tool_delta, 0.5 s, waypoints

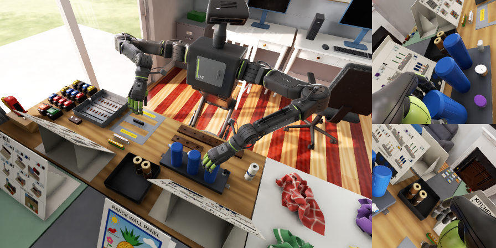R -183 624 696, -1 100 0, -21 0 -98, 52, tips 15 13 124, 21 80 126, 4 81 125, -12 81 122, -28 83 109. L 162 726 453, 0 100 -1, 97 0 25, 53, tips 16 -13 124, 21 -81 125, 4 -82 125, -13 -75 122, -28 -77 109. Base. Camera 891, 4 72 69, 100 -5 0

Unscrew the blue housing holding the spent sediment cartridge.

R500500500500500500499t500500500i500500500m500500500r500500500l500500500 L499499500499500435485t500491500i499507499m500506500r500500500l500500500 B500500500
